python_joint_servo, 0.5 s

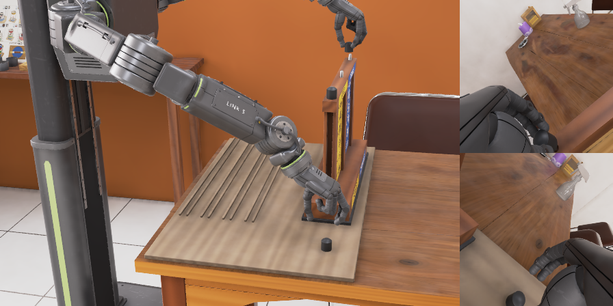R joints 87 42 -122 72 62 -27 56, 648 -291 850, 1 0 -100, 100 1 1, 42, tips 12 12 105, 20 66 106, 5 67 106, -9 34 56, -18 33 50. L joints 106 41 -100 91 71 -66 56, 631 180 1103, 1 0 -100, -100 -1 -1, 14, tips 12 -23 105, 21 -49 106, 5 -52 105, -9 -36 47, -18 -35 43. Torso joints 752. Base. Camera 828 -1475 1479, -28 88 -38, 96 29 -3
right.servo_j([1.517, 0.726, -2.132, 1.252, 1.086, -0.479, 0.981])
right.gripper.move(0.042)
right.move_thumb(0.012, 0.012, 0.105)
right.move_index(0.020, 0.066, 0.106)
right.move_middle(0.005, 0.067, 0.106)
right.move_ring(-0.009, 0.034, 0.056)
right.move_little(-0.018, 0.033, 0.050)
left.servo_j([1.844, 0.718, -1.750, 1.583, 1.239, -1.159, 0.975])
left.gripper.move(0.014)
left.move_thumb(0.012, -0.023, 0.105)
left.move_index(0.021, -0.049, 0.106)
left.move_middle(0.005, -0.052, 0.105)
left.move_ring(-0.009, -0.036, 0.047)
left.move_little(-0.018, -0.035, 0.043)
torso.move(0.752)
base.move(0.000, 0.000, 0.000)

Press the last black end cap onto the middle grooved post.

right.servo_j([1.468, 0.678, -2.136, 1.125, 1.196, -0.423, 0.868])
right.gripper.move(0.043)
right.move_ring(-0.009, 0.034, 0.055)
left.servo_j([1.844, 0.719, -1.750, 1.583, 1.236, -1.158, 0.976])
left.gripper.move(0.000)
left.move_thumb(0.015, -0.042, 0.099)
left.move_index(0.018, -0.038, 0.101)
left.move_middle(0.005, -0.046, 0.103)
left.move_ring(-0.009, -0.035, 0.047)
left.move_little(-0.018, -0.034, 0.043)
